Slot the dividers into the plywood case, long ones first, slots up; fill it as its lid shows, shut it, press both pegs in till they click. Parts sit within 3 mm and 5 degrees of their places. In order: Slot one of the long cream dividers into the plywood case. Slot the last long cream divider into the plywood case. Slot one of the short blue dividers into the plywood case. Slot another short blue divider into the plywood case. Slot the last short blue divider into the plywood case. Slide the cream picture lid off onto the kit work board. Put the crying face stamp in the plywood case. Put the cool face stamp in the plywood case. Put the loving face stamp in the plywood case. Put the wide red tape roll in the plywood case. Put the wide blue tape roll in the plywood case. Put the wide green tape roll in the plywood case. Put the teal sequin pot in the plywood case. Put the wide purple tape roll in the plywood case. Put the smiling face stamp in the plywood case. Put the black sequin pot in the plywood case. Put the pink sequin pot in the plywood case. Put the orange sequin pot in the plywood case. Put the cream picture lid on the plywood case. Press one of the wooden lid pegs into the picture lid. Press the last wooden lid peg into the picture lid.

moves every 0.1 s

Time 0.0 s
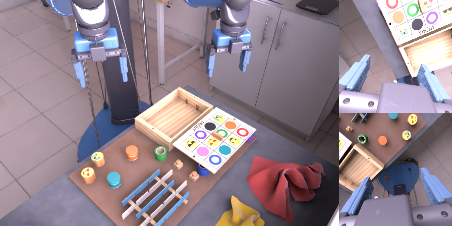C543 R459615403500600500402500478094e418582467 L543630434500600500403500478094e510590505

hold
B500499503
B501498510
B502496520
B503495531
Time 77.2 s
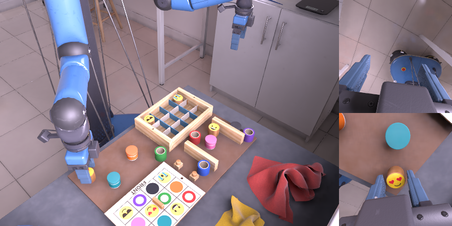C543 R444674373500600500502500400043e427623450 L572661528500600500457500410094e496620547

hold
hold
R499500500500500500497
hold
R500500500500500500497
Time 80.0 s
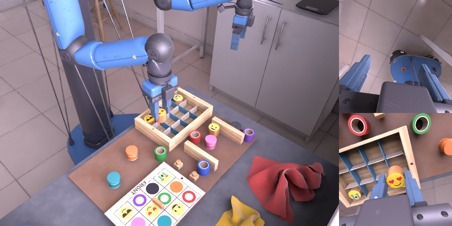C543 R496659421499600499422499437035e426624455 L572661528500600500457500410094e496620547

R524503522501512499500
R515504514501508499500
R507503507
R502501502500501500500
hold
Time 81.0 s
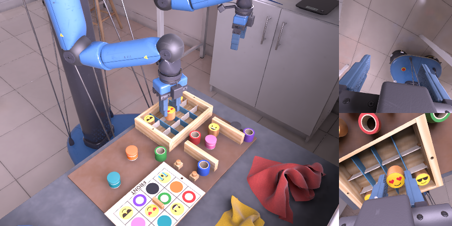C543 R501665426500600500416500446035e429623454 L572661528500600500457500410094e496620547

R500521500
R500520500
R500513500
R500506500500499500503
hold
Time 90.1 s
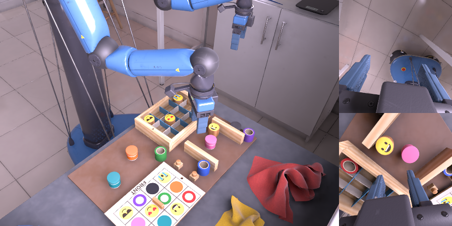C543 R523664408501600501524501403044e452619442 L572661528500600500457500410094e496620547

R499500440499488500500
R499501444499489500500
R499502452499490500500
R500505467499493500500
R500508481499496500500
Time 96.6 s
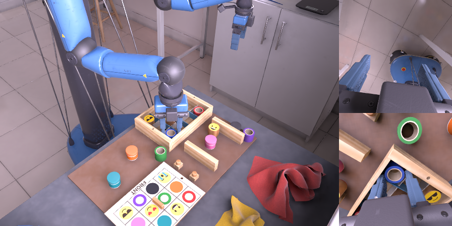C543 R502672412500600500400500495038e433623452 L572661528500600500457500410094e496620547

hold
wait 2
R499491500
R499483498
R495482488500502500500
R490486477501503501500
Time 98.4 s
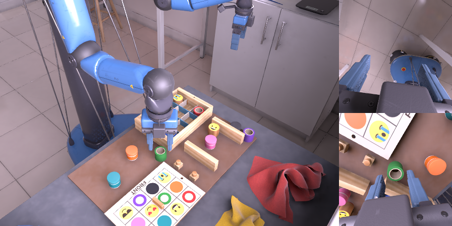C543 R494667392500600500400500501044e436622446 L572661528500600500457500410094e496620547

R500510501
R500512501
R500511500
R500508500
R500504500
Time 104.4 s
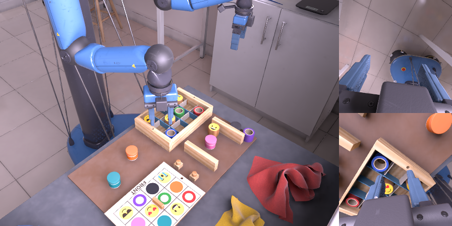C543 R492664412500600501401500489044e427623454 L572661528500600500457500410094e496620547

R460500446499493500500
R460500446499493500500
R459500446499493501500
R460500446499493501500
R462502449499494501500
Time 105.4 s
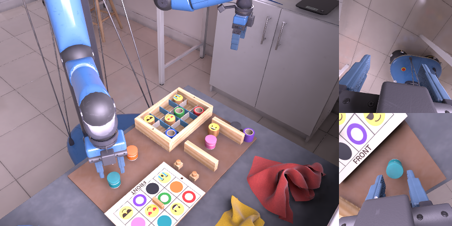C543 R462668371500600501404500471044e431623443 L572661528500600500457500410094e496620547

hold
R500505500
R500510500
R500512500
R500511501
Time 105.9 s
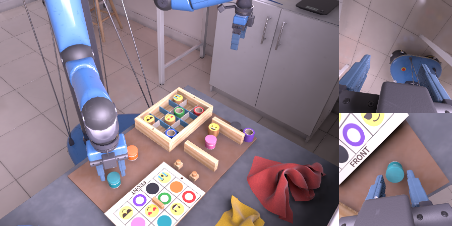C543 R462671371500600500404500471044e431623443 L572661528500600500457500410094e496620547

R500508501
R500504500
hold
hold
R500500500500500500497
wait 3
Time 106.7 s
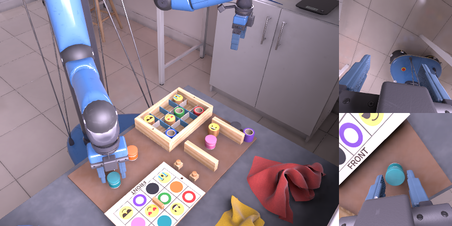C543 R462673371500600500404500471044e431623444 L572661528500600500457500410094e496620547

hold
R500500500500500500497
hold
R500500500500500500497
hold
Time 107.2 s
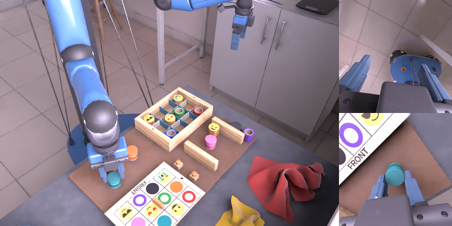C543 R462674371500600500404500471035e431623444 L572661528500600500457500410094e496620547

R500500500500500499497
hold
hold
hold
hold
R499490500
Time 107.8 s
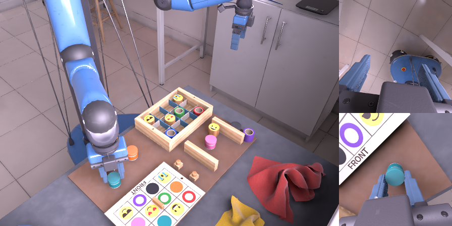C543 R462673371500600500404500471034e431623444 L572661528500600500457500410094e496620547

R501480502
R509471509
R519467519500499501500
R532476532
R543490543
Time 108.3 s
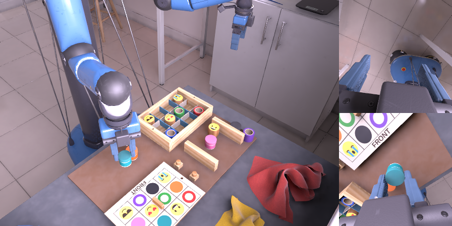C543 R472660381500600500404499471034e432623446 L572661528500600500457500410094e496620547

R547498548
R548500549500499499500
R548500549
R548500548
R546500546501499500500
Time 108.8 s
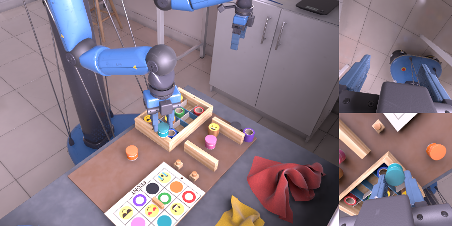C543 R498659408500600499405499470034e433623450 L572661528500600500457500410094e496620547

R541501541
R530503531
R519504519
R508503509
R502501503
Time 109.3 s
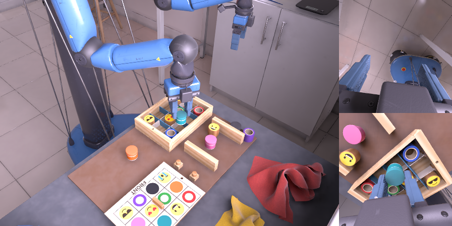C543 R509661420499600500405499469034e439622450 L572661528500600500457500410094e496620547

hold
hold
R501501500
R501505499
R500512499
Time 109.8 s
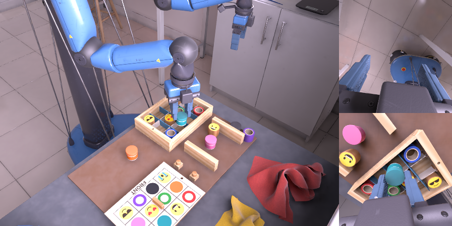C543 R510662420500600500405500469034e438623450 L572661528500600500457500410094e496620547

R499518500
R499521500
R500520500
R500513500
R500506501500500499503
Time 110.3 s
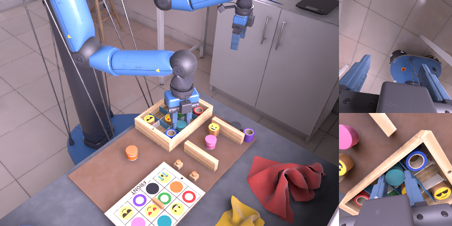C543 R510671419500600500405500469034e437623451 L572661528500600500457500410094e496620547

hold
R499500500500500500500
hold
hold
hold
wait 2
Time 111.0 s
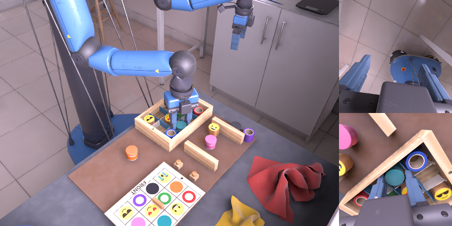C543 R509672420500600500405500469037e436623451 L572661528500600500457500410094e496620547

R500491500
R502483500500499500500
R511482498500494500500
R523486497500488500506
R538491494500481500500
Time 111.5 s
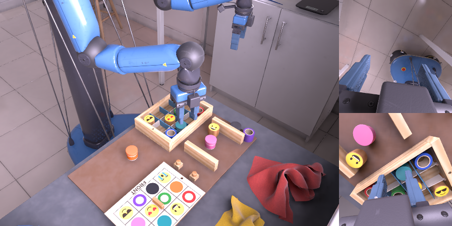C543 R517665419500600500410500457037e442622449 L572661528500600500457500410094e496620547

R549497492500475500500
R555499492500472500500
R556499492500471500500
R556499492500471500500
R555499491500471499500
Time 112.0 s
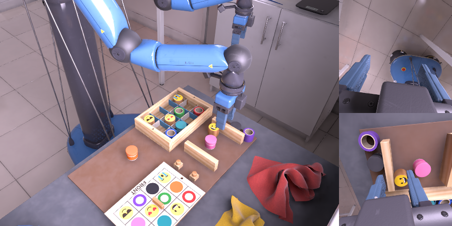C543 R544665415499600500440500420043e469612441 L572661528500600500457500410094e496620547

R552500492500473499500
R547502493500476499500
R533505495500483499500
R518508497500490499500
R508506499
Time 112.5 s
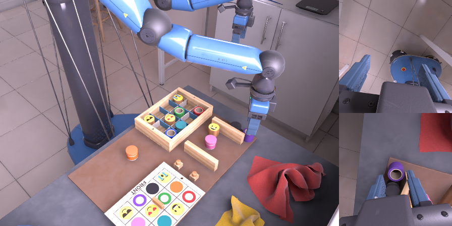C543 R565667412499600500475500403043e490594435 L572661528500600500457500410094e496620547

hold
hold
hold
R500505499
R499511499
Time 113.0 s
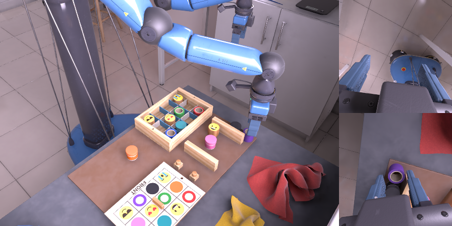C543 R565668412500600500475500403043e491593435 L572661528500600500457500410094e496620547

R499512500
R500511500
R500508500
R500504500
R500501500
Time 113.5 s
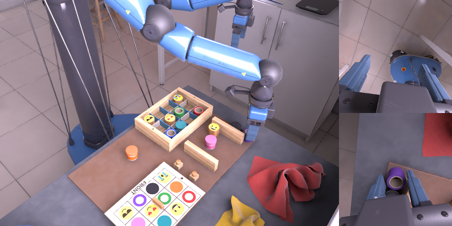C543 R565673411500600500475500403043e492591434 L572661528500600500457500410094e496620547

R500500500
R500500500500500500497
hold
hold
hold
hold
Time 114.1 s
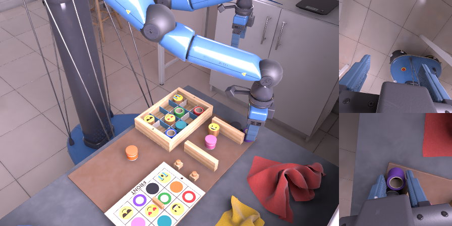C543 R565673411500600500475500403040e492591434 L572661528500600500457500410094e496620547

R500500500500500500497
hold
R500499500500500500497
hold
R499500500500500500497
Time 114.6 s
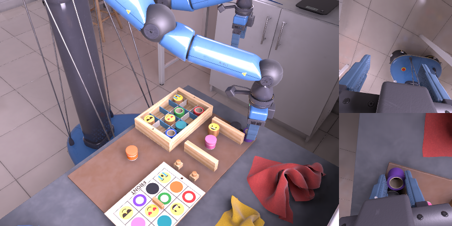C543 R565673411500600500475500403035e493591434 L572661528500600500457500410094e496620547

hold
hold
hold
hold
R500490500
R500480500
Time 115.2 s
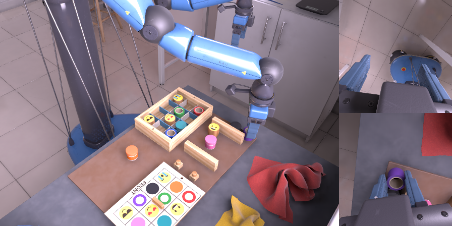C543 R565672411500600500475500403035e492592435 L572661528500600500457500410094e496620547

R500473501
R496471502
R482478506500499500500
R465489511
R454495514
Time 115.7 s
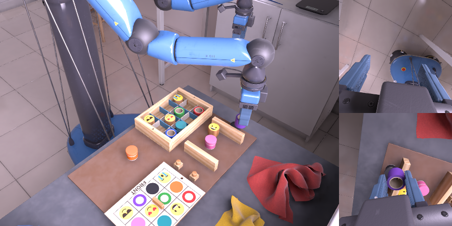C543 R555660415501600500476500403035e481603438 L572661528500600500457500410094e497620547

R446498517500499500500
R439500520
R435501521500499501500
R435501521
R435502521500499501500
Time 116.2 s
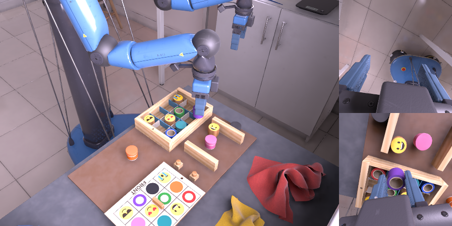C543 R522659425501600499477500403035e451620447 L572661528500600500457500410094e497620547

R436502520500498501500
R440502519
R448502517
R462503513501499501500
R477504508
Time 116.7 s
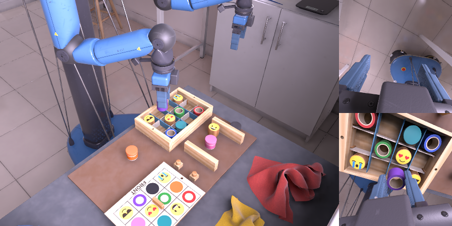C543 R495660433501600500480500402035e423623456 L572661528500600500457500410094e497620547

R489504503
hold
hold
hold
R500501500
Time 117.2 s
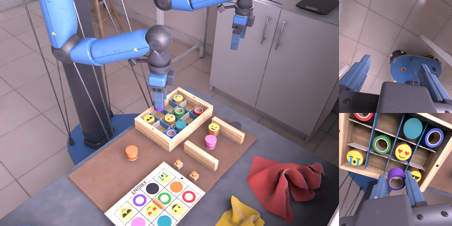C543 R493661434500600500480500402035e420623457 L572661528500600500457500410094e496620547

R500505500
R500512500
R500518500
R500521500
R500520501
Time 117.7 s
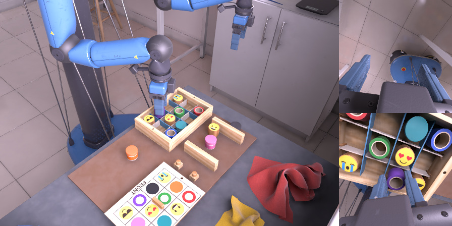C543 R494669434500600500479500402035e419623458 L572661528500600500457500410094e496620547

R499513501
R499506500500500500503
hold
hold
hold
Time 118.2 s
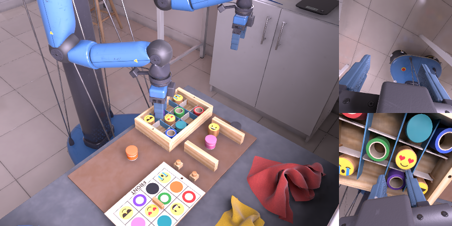C543 R493672434500600500479500402038e418623458 L572661528500600500457500410094e496620547

hold
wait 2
R500491500
R501483500500499500500
R509482497500493500500
R517486492500486500500
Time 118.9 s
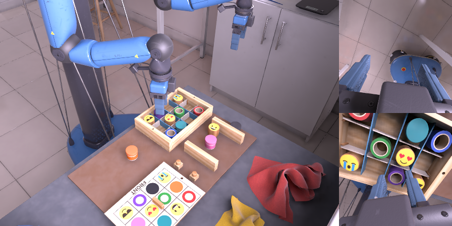C543 R495667433500600500484500401038e420623457 L572661528500600500457500410094e496620547

R528492487500477500500
R537497484500469500506
R542499482500465500500
R543499481500464500500
R542499481499464500500
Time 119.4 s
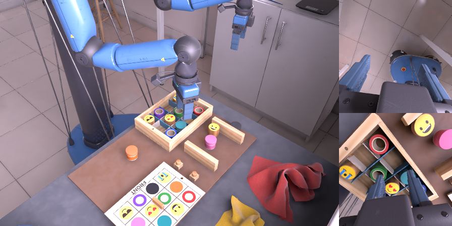C543 R515665425500600500540501408044e441622450 L572661528500600500457500410094e496620547

R542499482499464499500
R539500483500466499500
R535502484500470500500
R525505489500479499500
R514508494500488499500
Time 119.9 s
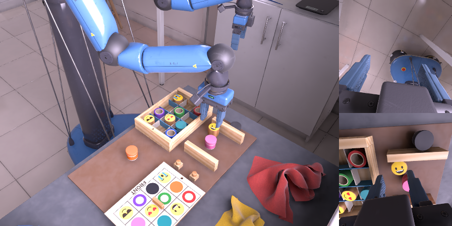C543 R534665417499600500582500443044e460616443 L572661528500600500457500410094e496620547

R505506498500494499500
hold
hold
hold
R500505499
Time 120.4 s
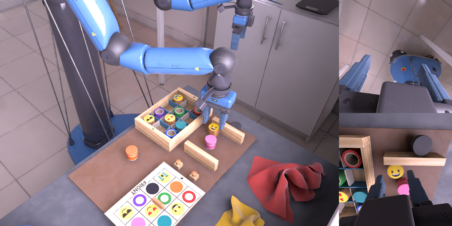C543 R536667416500600500586500449044e461616443 L572661528500600500457500410094e496620547

R500511499
R500512500
R499511500
R500508500
R500505500
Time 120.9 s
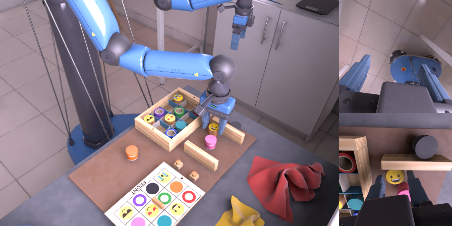C543 R536673416500600500586500449044e461616443 L572661528500600500457500410094e496620547

hold
hold
R500499500499500500497
hold
hold
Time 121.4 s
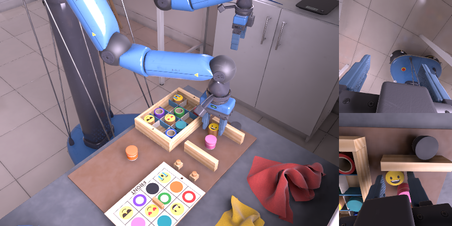C543 R536673416500600499586499449044e461616443 L572661528500600500457500410094e496620547

hold
R500500500500500500497
hold
R500500500500500500497
hold
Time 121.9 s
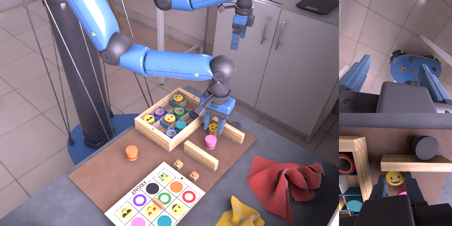C543 R536674416500600499586499449035e461616443 L572661528500600500457500410094e496620547

R500499500500500500497
hold
hold
R499500500
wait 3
R500491500
R500482500
